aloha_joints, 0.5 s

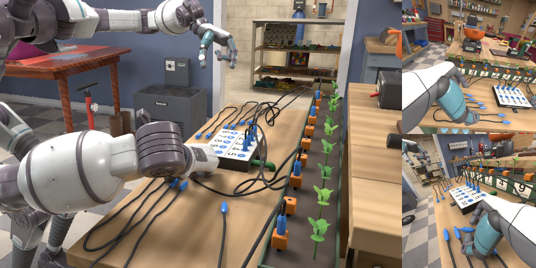R joints 78 35 -30 81 95 -84 -10, 768 -162 0, -47 44 -77, 67 74 1, 15, tips 25 33 133, 26 84 135, 8 54 93. L joints 93 82 -52 126 69 -48 80, 692 286 193, 18 -62 -76, -96 -28 0, 50, tips 21 -9 153, 21 -106 154, 8 -54 93. Torso joints 284. Base. Camera 1085 -856 409, -35 86 -37, 93 37 0
[1.621, 1.425, -0.912, 2.206, 1.204, -0.830, 1.404, 0.42, 0.021, -0.009, 0.153, 0.021, -0.106, 0.154, 0.008, -0.054, 0.093, 1.365, 0.613, -0.520, 1.422, 1.661, -1.464, -0.174, 0.13, 0.025, 0.033, 0.133, 0.026, 0.084, 0.135, 0.008, 0.054, 0.093, 0.284, 0.000, 0.000, 0.000]

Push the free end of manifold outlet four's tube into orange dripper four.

[1.622, 1.424, -0.912, 2.205, 1.204, -0.831, 1.403, 0.42, 0.022, -0.010, 0.153, 0.021, -0.106, 0.154, 0.008, -0.054, 0.093, 1.360, 0.612, -0.519, 1.422, 1.661, -1.459, -0.179, 0.06, 0.024, 0.038, 0.133, 0.026, 0.076, 0.135, 0.009, 0.055, 0.093, 0.284, 0.000, 0.000, 0.000]
